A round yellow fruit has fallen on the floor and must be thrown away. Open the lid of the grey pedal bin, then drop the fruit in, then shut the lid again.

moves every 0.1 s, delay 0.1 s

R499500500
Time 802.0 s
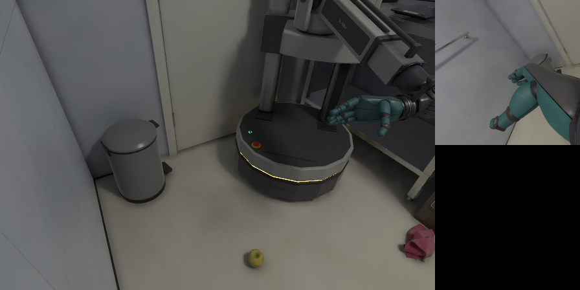C540 R580590378433515427426501568093t515490622i521603619m504605623r487605619l472601598e628580419

R492502503501500500500t500504500i500497501m500496500r500496500l500498501
R482506507502501501500t500507500i500494502m500493500r500493500l500495503
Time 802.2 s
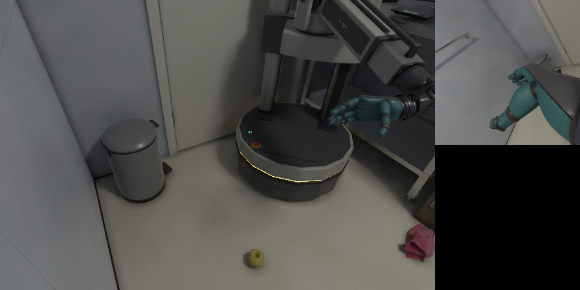C540 R578591379433515427426501568093t515491622i521603619m504604623r487605620l472601599e627580420

R472509512504502503500t500510500i500491503m500490500r500490500l500493504
R463512517506502504500t500511500i500490503m500489500r500489500l500494503
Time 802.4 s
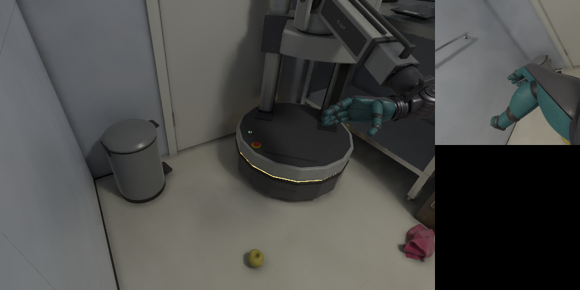C540 R573592381432516428427497569087t515497622i521598621m504599623r488599620l472597601e622582422

R457514522507502504500t500511500i500489502m500489500r500489500l501493503
R455514523507502504500t500512500i500489501m500488500r500489500l501492503
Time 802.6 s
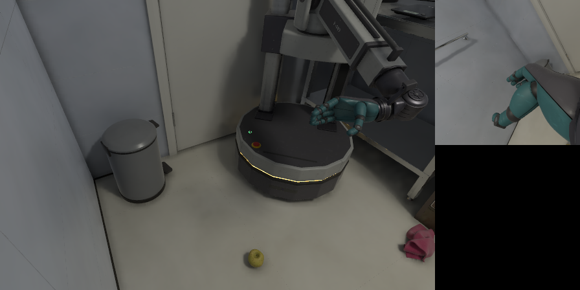C540 R564595386431517430428491569074t515503622i521592622m504592623r488592620l472594603e615585426

R454514524507503504500t500510500i500489501m500488500r500489500l501491503
R454514524507503504500t500507500m500495500r500491500l500491503
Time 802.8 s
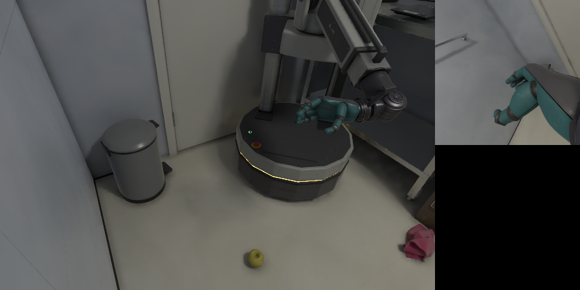C540 R554599391429518432430486570060t515510622i521584623m504585623r488585620l473588605e607588430

R454514523507503504500t500506500i500495500m500495500r500496500l500493502
R454514524507503503500t500498500m500499500r500498500l500498501
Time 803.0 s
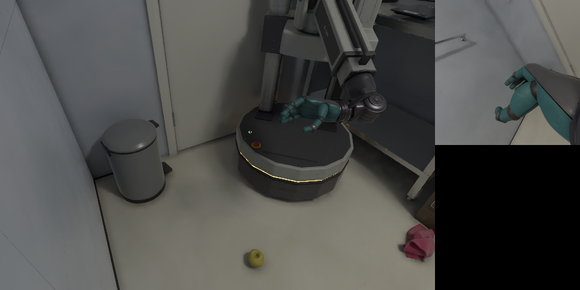C540 R544602396427519434432480570053t515514622i521581623m504582623r488581620l472583606e599591434

R454514524507503503500t501510498i500491499m500494499l500498500
R454514525507503504500t500497500i500501500m500498500l500499500
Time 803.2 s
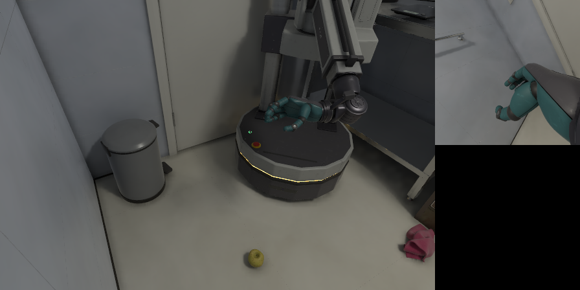C540 R534605402425521437433474570051t515514622i521578623m504580623r488580620l473582606e591594437

R455514525507502504500t500501500i500501500
R455513526507502504500t500501500i499500500m500499500
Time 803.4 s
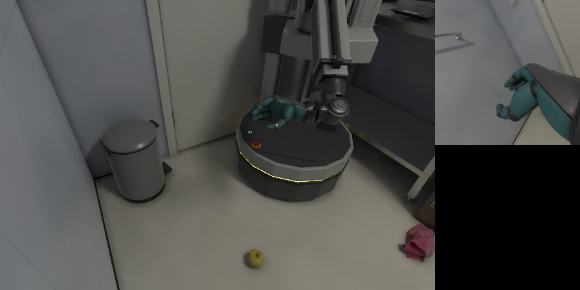C540 R524608407424522439435468569049t515515622i521578623m504579623r488580620l473581606e584597442

R455513526507503503500t501515497i500492499m500496499
R455513527507503503500t500499500i500500501m500501500
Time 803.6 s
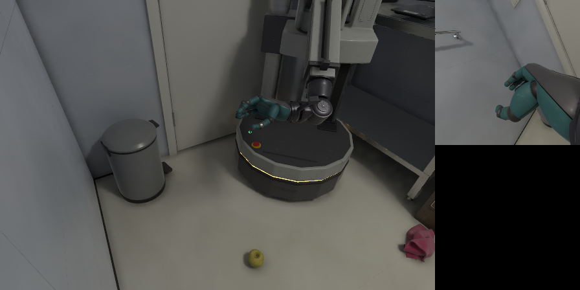C540 R514610413422523441437463569043t516519621i521576623m504577623r488580620l472581606e576600446

R456512527507502503500t499497500i500503500m500502500
R456511528507502503500
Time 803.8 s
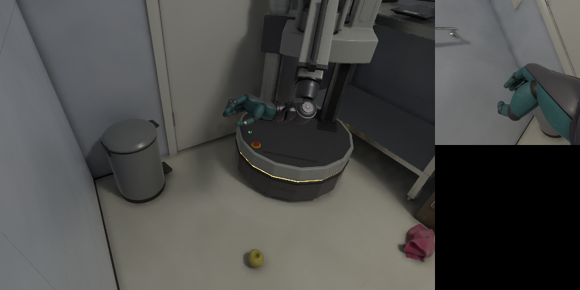C540 R505613419421524443439458567044t515519621i521577624m504578623r488580620l472581606e569603450

R457510530507502503500
R457510531507501503500
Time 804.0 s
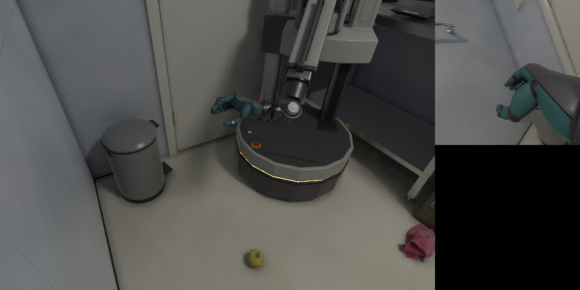C540 R495615426420525445441453565048t515516621i521579623m504579623r488580620l472581606e561605455

R458509532507501502500
R460508534508501502500
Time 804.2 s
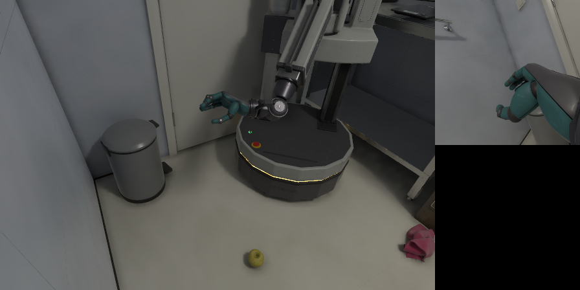C540 R486617433420526447442449563048t515516621i521579623m504579623r488580620l472581606e554607461

R460506536508500502500
R461505536508500501500
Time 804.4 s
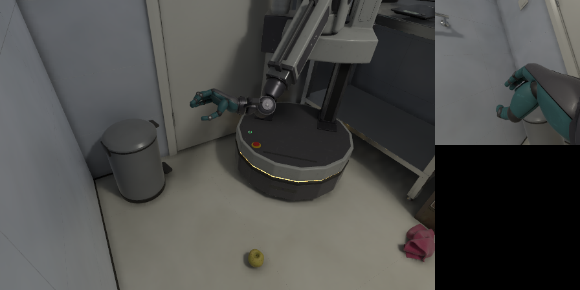C540 R478619441419528448442444559048t515516621i521579623m504579623r488580620l472581606e547608467

R463504537508500501500
R464503539508500501500
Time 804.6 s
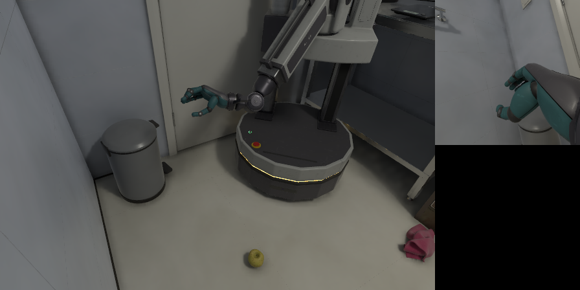C540 R470620449419531450442440556048t515516621i521579623m504579623r488580620l472581606e541609474

R465503541508500500500
R466501541508500500500
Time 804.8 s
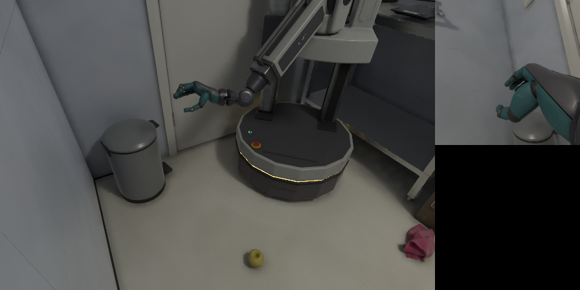C540 R462620458420534451442437551048t515516621i521579623m504579623r488580620l472581606e535609482

R467500542507499500500
R469500543508499500500
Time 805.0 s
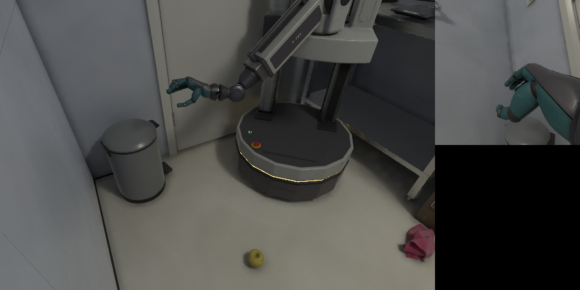C540 R455620467420537452441434547048t515516621i521579623m504579623r488580620l472581606e529608490

R470500544508499500500
R471499545508500500500
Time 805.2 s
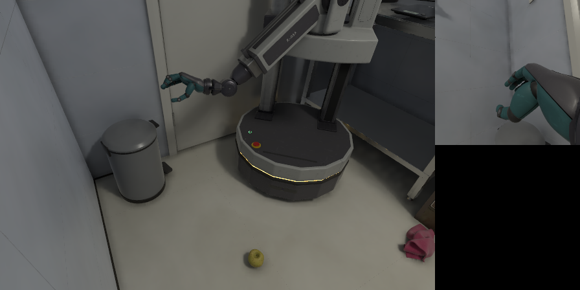C540 R449621477421540454441431542048t515516621i521579623m504579623r488580620l472581606e523608498

R473499546508500500500
R474500547508500500500
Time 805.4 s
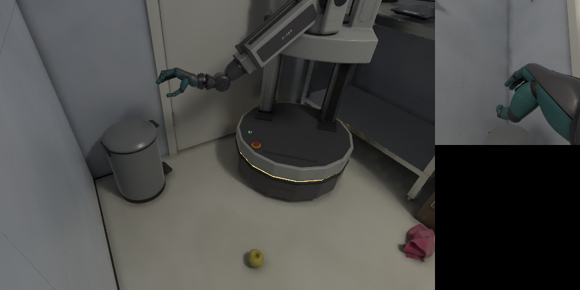C540 R443621487421543456441429538048t515516621i521579623m504579623r488580620l472581606e518607506

R474501546508500500500
R474500546508499501500
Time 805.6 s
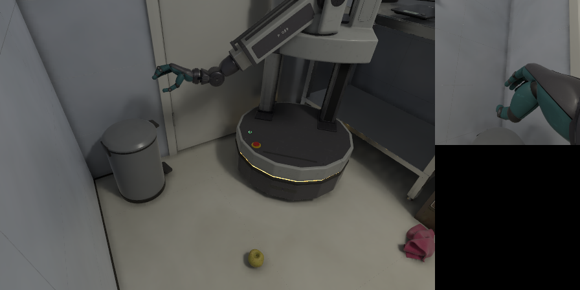C540 R437621497421545458440427533048t515516621i521579623m504579623r488580620l472581606e514607515

R475500546508499501500
R477500545508500501500
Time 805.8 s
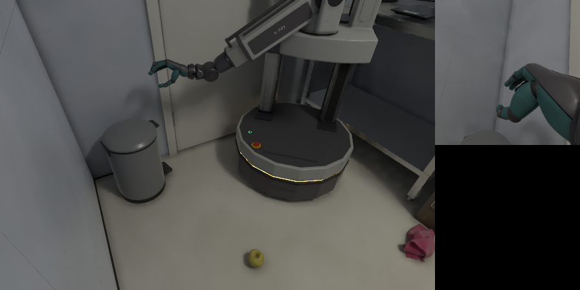C540 R432621508422547460440425528048t515516621i521579623m504579623r488580620l472581606e508607524

R481500539507500500500
R486500531505500500500
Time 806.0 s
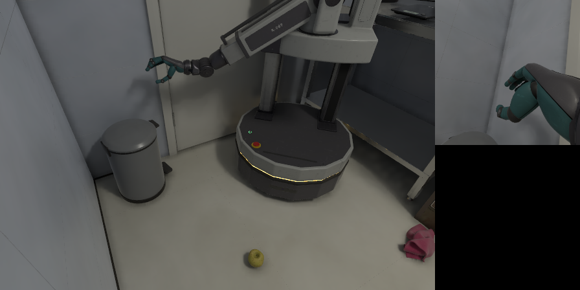C540 R428621517422549462440423523048t515516621i521579623m504579623r488580620l472581606e504607531

R492500519503500500500
R497500507
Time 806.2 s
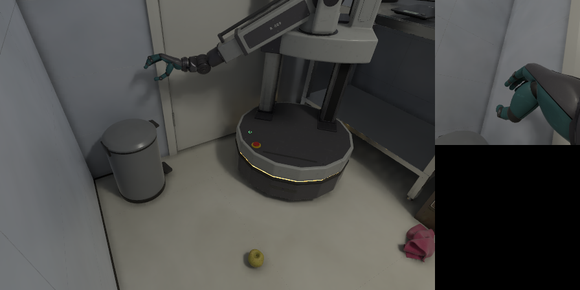C540 R426621522422550463440423521048t515516621i521579623m504579623r488580620l472581606e502607535

hold
hold
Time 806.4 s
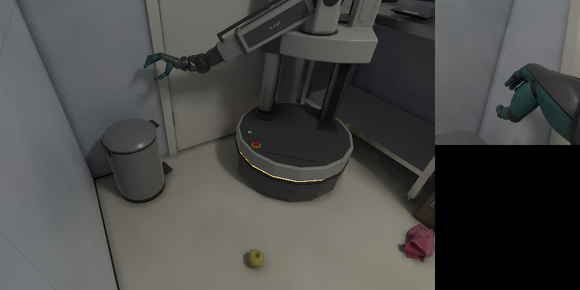C540 R426622522422550463440423521048t515516621i521579623m504579623r488580620l472581606e502607535

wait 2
R500499499
hold
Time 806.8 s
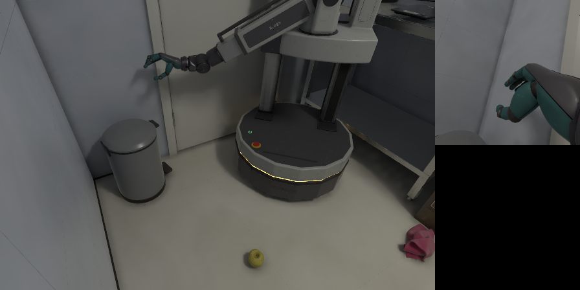C540 R426621522422550463440423521048t515516621i521579623m504579623r488580620l472581606e502607535

R500499498
hold
hold
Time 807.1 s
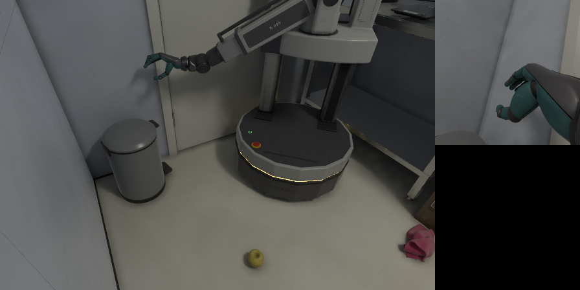C540 R426621522422550463440423521048t515516621i521579623m504579623r488580620l472581606e502607535

hold
R500501500
R500504500e500504501
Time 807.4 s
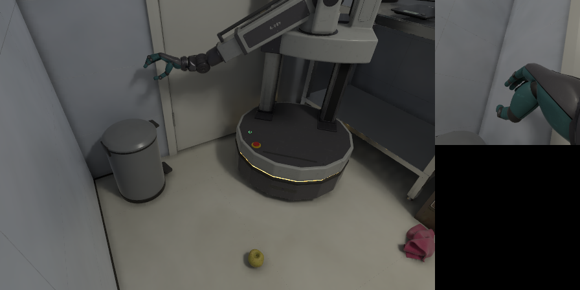C540 R426621522422550463440423521048t515516621i521579623m504579623r488580620l472581606e502607535

R500509499e500510500
R500514499e500514500
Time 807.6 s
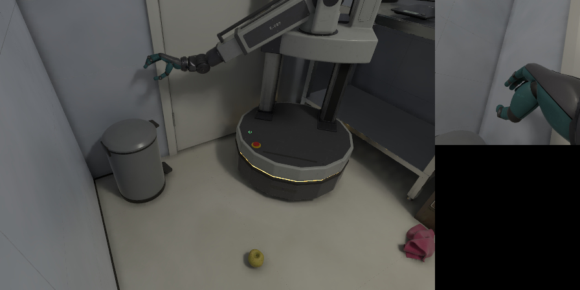C540 R426623522422550463440423521048t515516621i521579623m504579623r488580620l472581606e502609535

R500518499e500518500
R500521499e500521500
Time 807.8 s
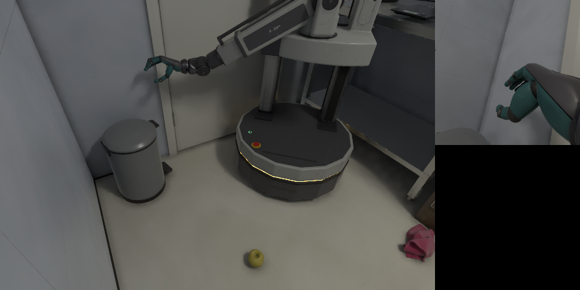C540 R426626522422550463440423521048t515516621i521579623m504579623r488580620l472581606e502613535

R500523499e500523500
R500522500e500522500
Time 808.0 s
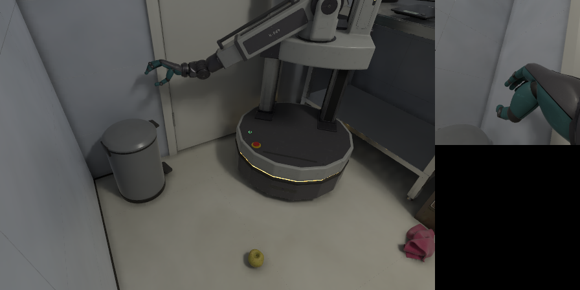C540 R425631522422550463440423521048t515516621i521579623m504579623r488580620l472581606e502618535

R500520500e500521500
R500521499e501522500
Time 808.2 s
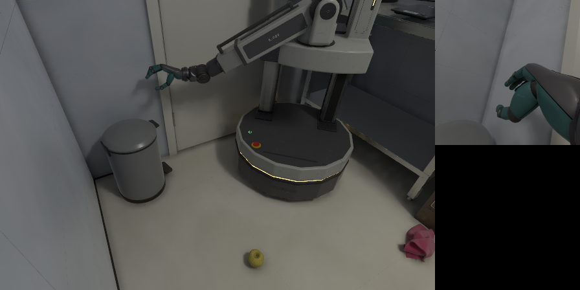C540 R425636522422550463440423521048t515516621i521579623m504579623r488580620l472581606e502622535

R500521499e501522500
R500520499e500520501
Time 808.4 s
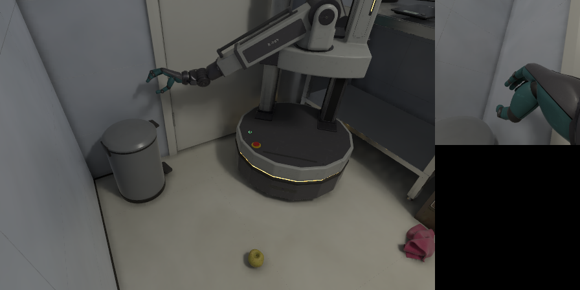C540 R425641522422550463440423521048t515516621i521579623m504579623r488580620l472581606e502627535

R501518500e501519500
R501521500e501521500
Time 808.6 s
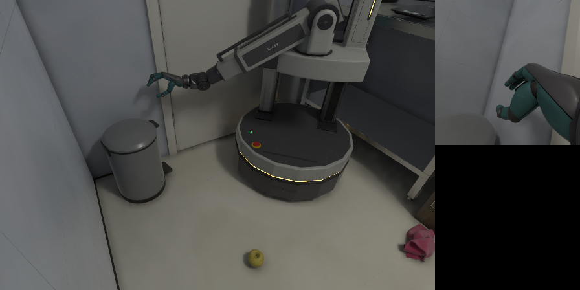C540 R425645522422550463440423521048t515516621i521579623m504579623r488580620l472581606e502631535

R500523499e500523500
R500523499e500523500
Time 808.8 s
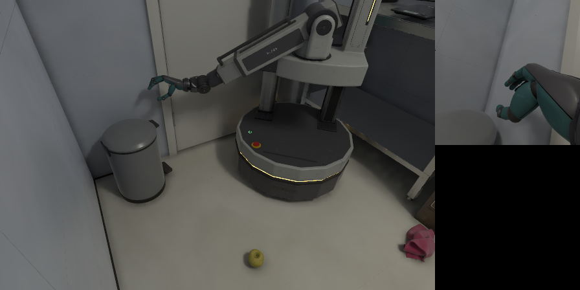C540 R426650522422550463440423521048t515516621i521579623m504579623r488580620l472581606e502636535

R500520500e500521500
R500520500e500521500
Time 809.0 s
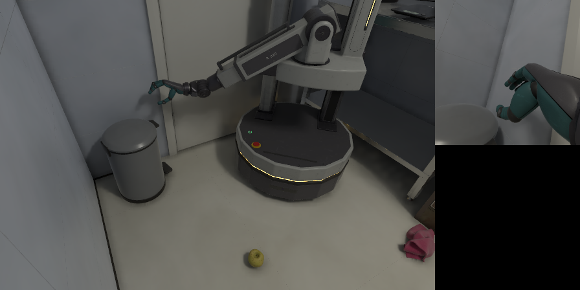C540 R426655522422550463440423521048t515516621i521579623m504579623r488580620l472581606e502641535

R500521499e500522500
R500523499e500523500
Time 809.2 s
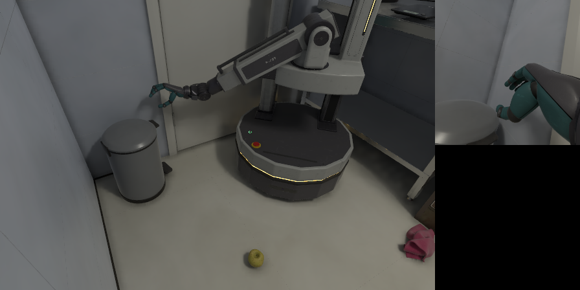C540 R426659522422550463440423521048t515516621i521579623m504579623r488580620l472581606e502646535

R500522500e500523500
R500522500e500523500
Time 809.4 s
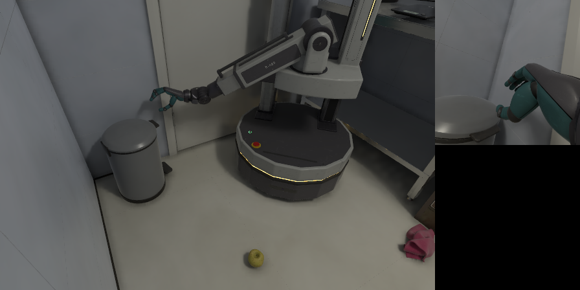C540 R426664522422550463440423521048t515516621i521579623m504579623r488580620l472581606e502651535

R500522499e500523500
R500522499e500522500
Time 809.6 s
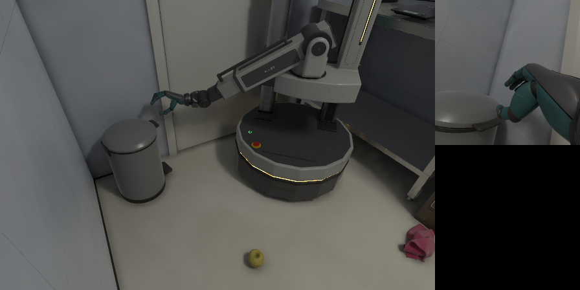C540 R426669522422550463440423521048t515516621i521579623m504579623r488580620l472581606e502656535

R500520500e500521500
R500520500e500521500
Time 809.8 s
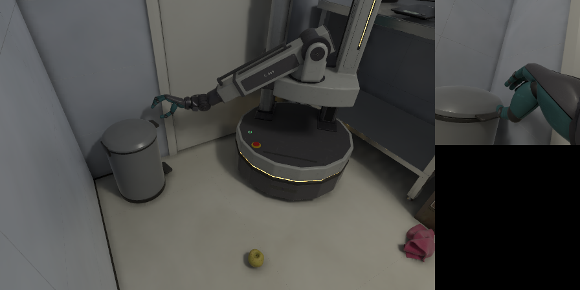C540 R426674522422550463440423521048t515516621i521579623m504579623r488580620l472581606e502660535

R500521499e500522500
R500519499e500520500
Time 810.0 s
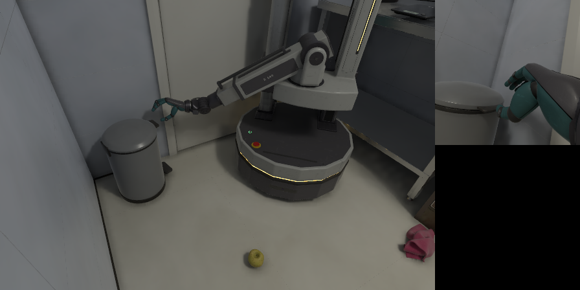C540 R426679522422550463440423521048t515516621i521579623m504579623r488580620l472581606e502665535

R500515500e501517499
R500510500
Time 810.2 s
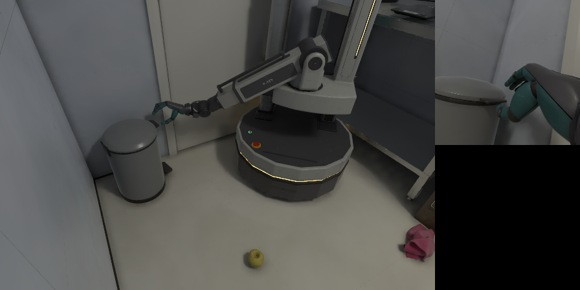C540 R426683522422550463440423521048t515516621i521579623m504579623r488580620l472581606e502669535

R500506500
hold
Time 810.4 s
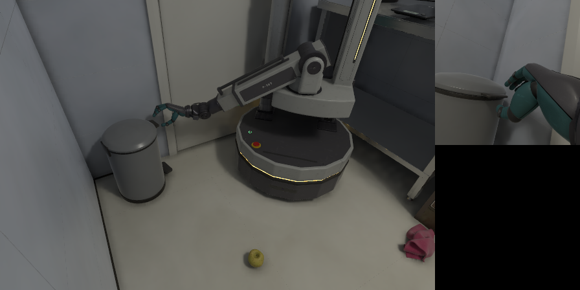C540 R426684522422550463440423521048t515516621i521579623m504579623r488580620l472581606e502670535

hold
R500500499
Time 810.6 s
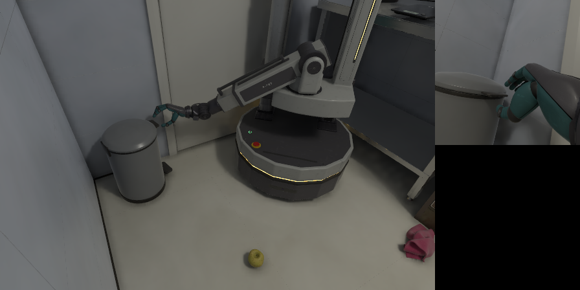C540 R426685522422550463440423521048t515516621i521579623m504579623r488580620l472581606e502670535

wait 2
R491499495
R481499491501498501500
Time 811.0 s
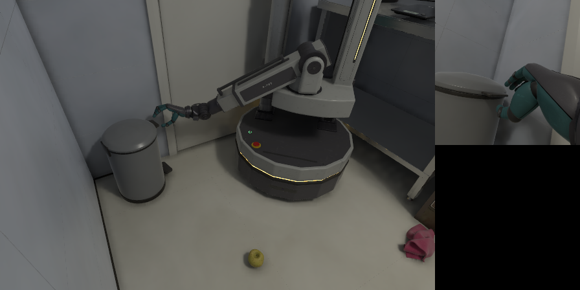C540 R425685521422550463440423521048t515516621i521579623m504579623r488580620l472581606e501670534

R478499490
R481497492501498500500
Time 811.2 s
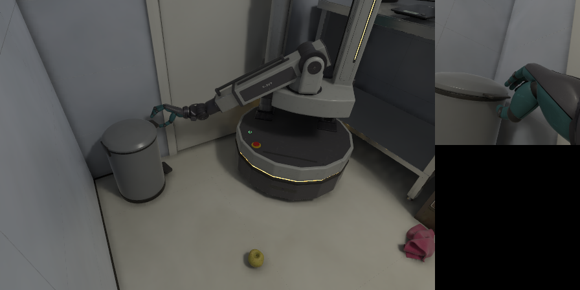C540 R420684519422550462441422520048t515516621i521579623m504579623r488580620l472581606e496670534

R488490496502498500500
R493481499502497499500
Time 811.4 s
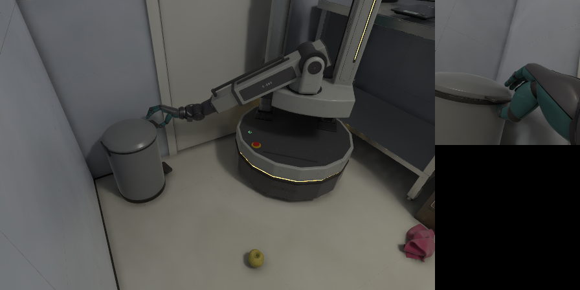C540 R416683518423550461440422518048t515516621i521579623m504579623r488580620l472581606e493669533

R495472500502497499500
R495464500502497499500
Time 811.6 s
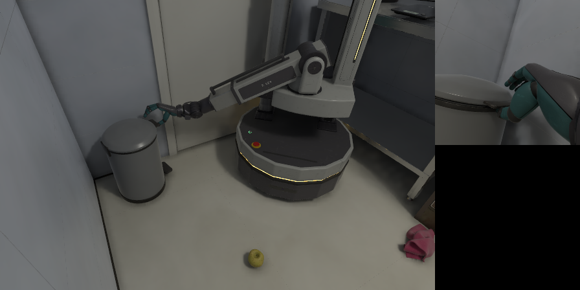C540 R415679518424552460439422516049t515515622i521579623m504579623r488580620l472581606e492663534

R493456497501497498500t501501500
R489451493501497498500
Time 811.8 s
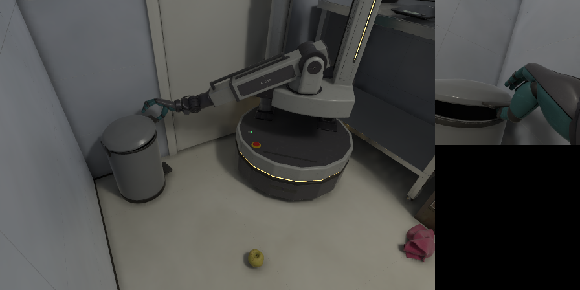C540 R414671518426553460438423513049t515515622i521579623m504579623r488580620l472581606e490655535

R486450489502497498500t501502500
R484449486502497498500
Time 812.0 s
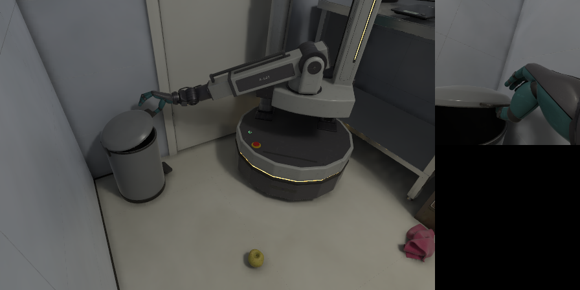C540 R412660516428555458436424511050t515515622i521579623m504579623r488580620l472581606e488645534

R481452484501498499500
R478454481500498499500
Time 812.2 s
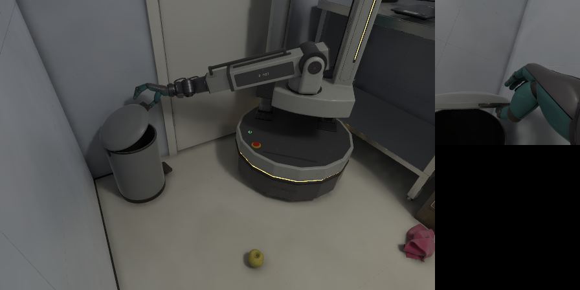C540 R408649513430557458434425508050t515515622i521579623m504579623r488580620l472581606e484635532

R476457477500498499500t500503500
R473460475500499499500
